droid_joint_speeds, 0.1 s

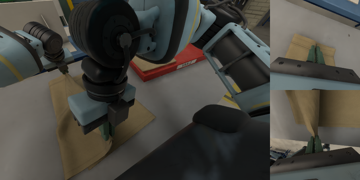R joints 139 28 -81 126 -63 79 -96, 322 -24 134, -17 25 -95, 25 -92 -29, 5. L joints 131 4 -94 51 71 -77 64, 747 64 77, 47 12 -87, 24 -97 0, 5. Torso joints 280. Base. Head -31 48. Camera 220 -40 378, 57 -34 -74, -51 -86 0

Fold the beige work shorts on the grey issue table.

[-0.11, 0.27, 0.05, 0.13, -0.02, -0.03, -0.12, 1.00, 0.00, -0.07, -0.03, -0.02, -0.05, 0.01, -0.05, 1.00, 0.000, 0.000, 0.000, 0.00, 0.00, 0.00]
